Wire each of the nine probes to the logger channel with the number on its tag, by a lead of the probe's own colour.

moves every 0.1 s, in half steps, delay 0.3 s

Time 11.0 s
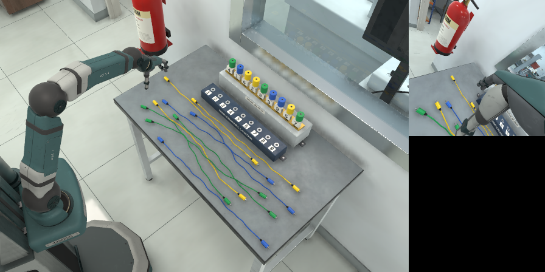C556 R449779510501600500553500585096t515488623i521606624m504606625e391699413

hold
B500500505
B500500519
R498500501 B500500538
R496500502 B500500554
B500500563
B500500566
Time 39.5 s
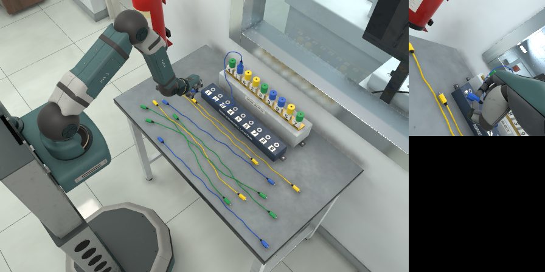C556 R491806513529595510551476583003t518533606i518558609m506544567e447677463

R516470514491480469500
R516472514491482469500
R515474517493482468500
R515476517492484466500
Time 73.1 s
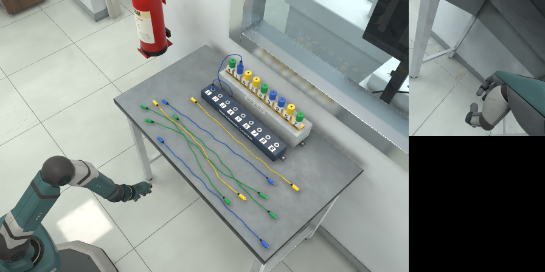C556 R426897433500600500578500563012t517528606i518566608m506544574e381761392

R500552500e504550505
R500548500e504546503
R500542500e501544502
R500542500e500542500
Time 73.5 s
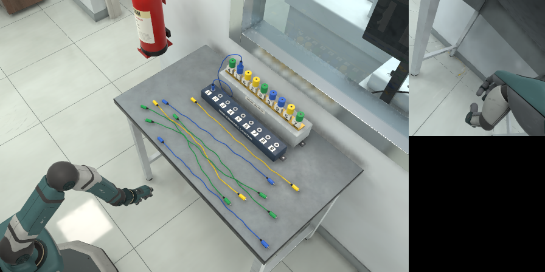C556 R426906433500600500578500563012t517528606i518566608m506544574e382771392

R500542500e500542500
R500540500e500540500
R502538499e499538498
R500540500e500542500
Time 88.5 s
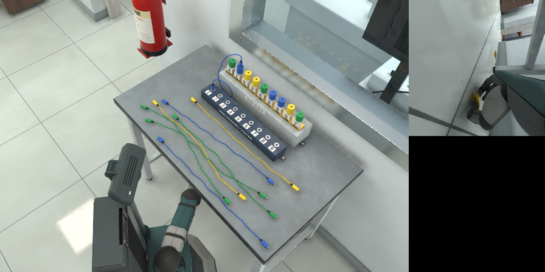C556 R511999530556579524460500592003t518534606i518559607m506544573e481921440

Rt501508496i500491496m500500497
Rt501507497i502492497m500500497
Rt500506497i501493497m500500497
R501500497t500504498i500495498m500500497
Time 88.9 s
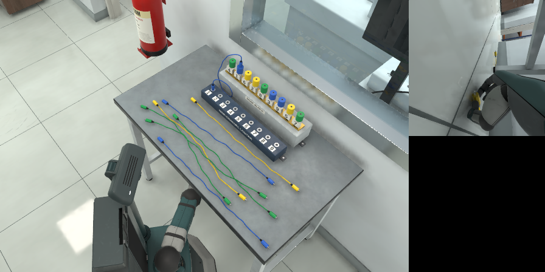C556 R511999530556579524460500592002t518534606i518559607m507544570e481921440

R503480496t500503498i500496498m500500497
R508456494500502500500t501504498i501495498
R529444486500506500500t500505497i501494497m500501498
R550452471500510500500t500503498i501496498
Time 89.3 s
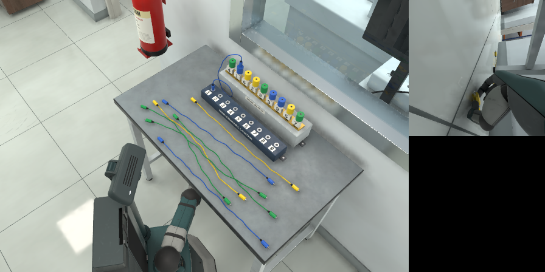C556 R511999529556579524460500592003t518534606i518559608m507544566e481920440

R569468455500514500500
R578482446500516500500
R584492444500516500500m500500499
R586494443500516500500
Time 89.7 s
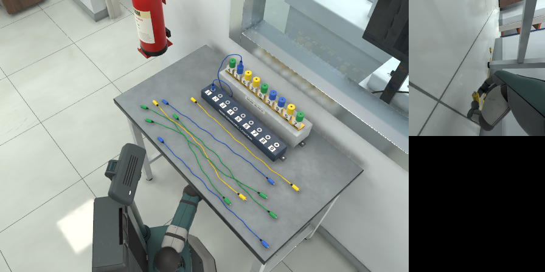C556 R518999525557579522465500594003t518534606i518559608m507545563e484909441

R584496439500516500500
R582492440500516500500
R577492438500516500500
R571494436500516500500
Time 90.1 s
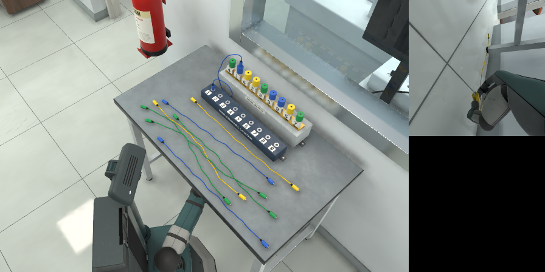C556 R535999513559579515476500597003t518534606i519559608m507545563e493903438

R566494435500514500500
R562492434499514498500
R556492433500514500500
R553492434500514500500
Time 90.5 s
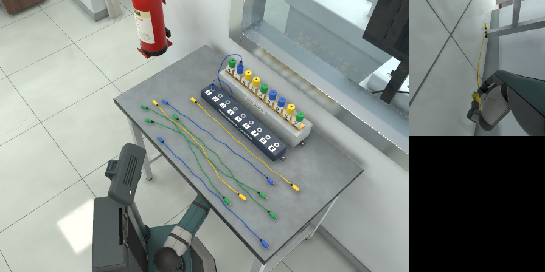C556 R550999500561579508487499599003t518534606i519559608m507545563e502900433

R548492434500514500500
R547494433498514501500
R545494433500514500500
R545492433500514500500
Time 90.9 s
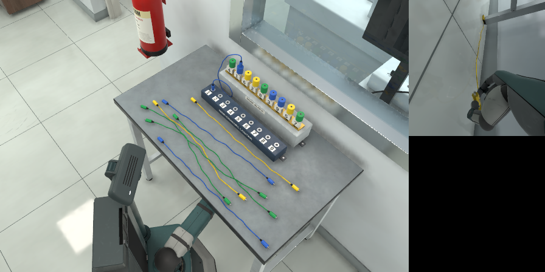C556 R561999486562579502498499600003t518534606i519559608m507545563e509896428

R543492432500514500500
R543490432499514498500
R536484427499514498500
R525476423498512501500
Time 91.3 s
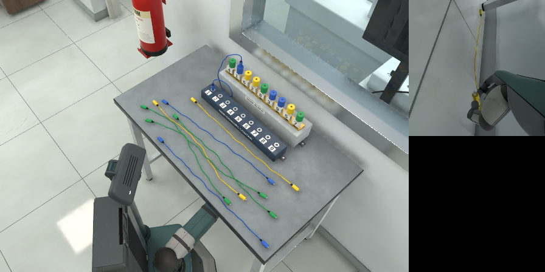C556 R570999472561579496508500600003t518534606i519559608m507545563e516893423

R504464422500512500500
R483456424500508500500t500504498
R464448431500506500500
R454444438i501494497
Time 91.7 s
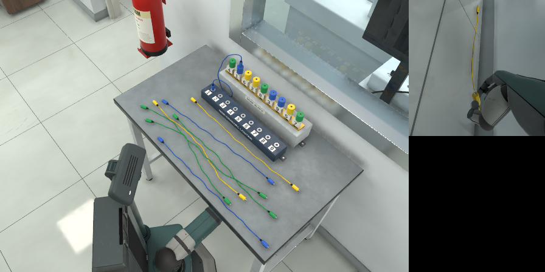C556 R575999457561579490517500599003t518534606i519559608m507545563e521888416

R454448447t501506497i501493497
R462460458t501507496i501492496
R479478475t501508496
R495492489t501509496i502491495
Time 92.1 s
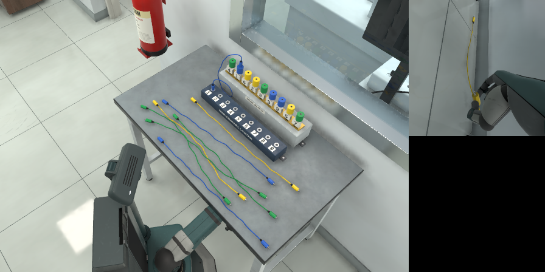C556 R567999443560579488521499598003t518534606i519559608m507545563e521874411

Rt500506497i501494497
R502500499500500500500t500503498i501496498
hold
B496500500
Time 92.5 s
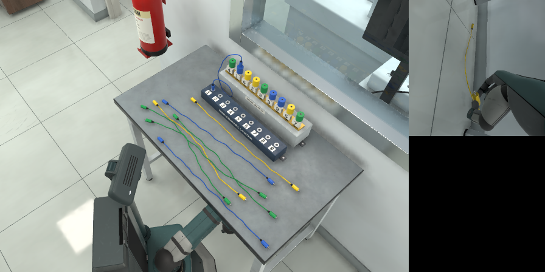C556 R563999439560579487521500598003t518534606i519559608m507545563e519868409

B489500500
B480500500
B471500500
B462500501
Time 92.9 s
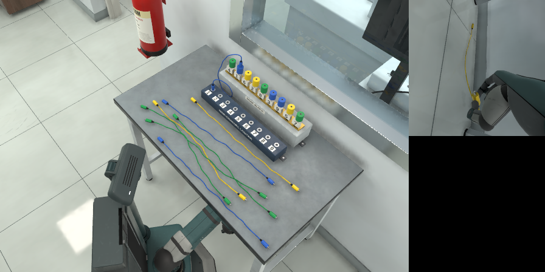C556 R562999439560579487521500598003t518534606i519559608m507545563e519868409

B455500501
B449500501
B443500500
B438500500
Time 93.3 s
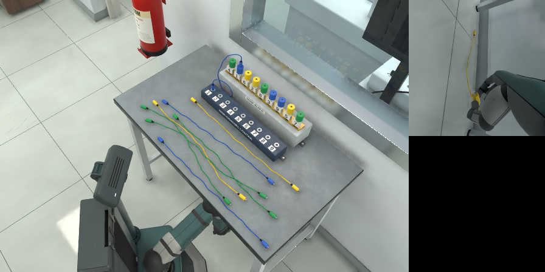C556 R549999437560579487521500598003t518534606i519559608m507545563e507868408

B434500500
B430500501
B428500501
B427500501
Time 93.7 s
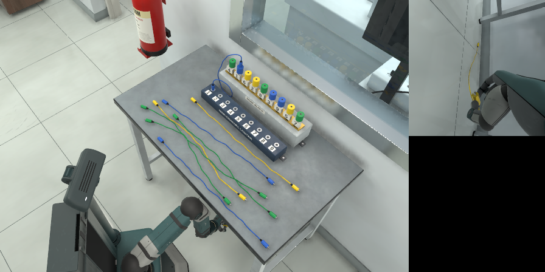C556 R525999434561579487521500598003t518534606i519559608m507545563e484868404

B427500501
B427500501
B429500501
B433500500
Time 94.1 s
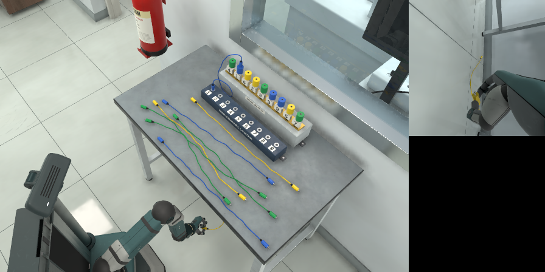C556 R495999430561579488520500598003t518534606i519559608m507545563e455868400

B438500500
B442500500
B448500501
B454500501
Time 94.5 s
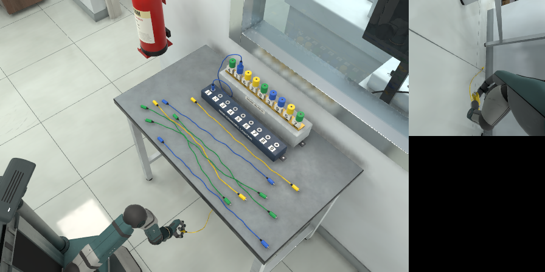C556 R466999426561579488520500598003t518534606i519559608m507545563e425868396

B462500500
B470500500
B478500500
B486500500
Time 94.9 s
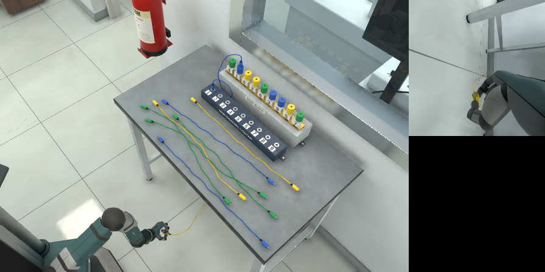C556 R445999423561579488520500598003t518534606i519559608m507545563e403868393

B494500501
B500500508
B501500521
R498500501 B500500536
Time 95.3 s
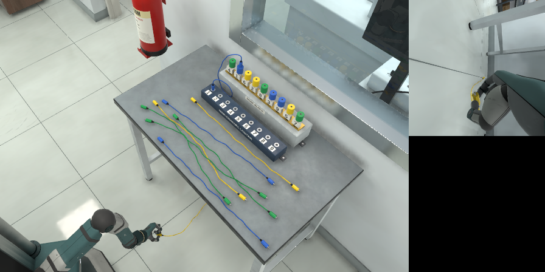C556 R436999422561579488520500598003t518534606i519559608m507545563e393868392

B500500549
R498500501 B500500560
B500500569
B500500574
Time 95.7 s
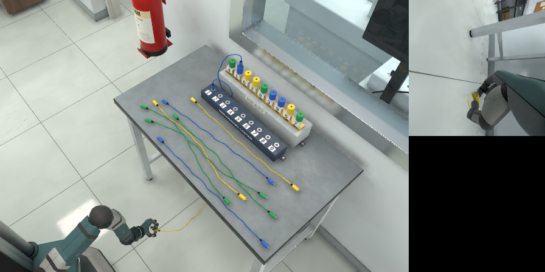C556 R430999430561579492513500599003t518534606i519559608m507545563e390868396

R500500500 B500500577
B500500576
B500500574
B500500568
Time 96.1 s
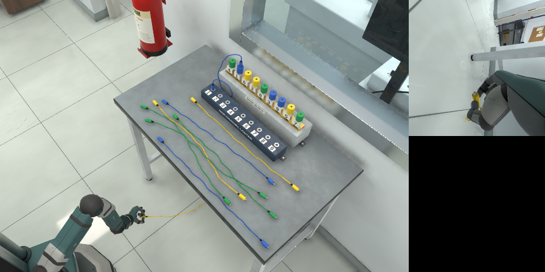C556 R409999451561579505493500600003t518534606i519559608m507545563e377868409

B500500560
B500500549
B500500537
R500500500 B500500523
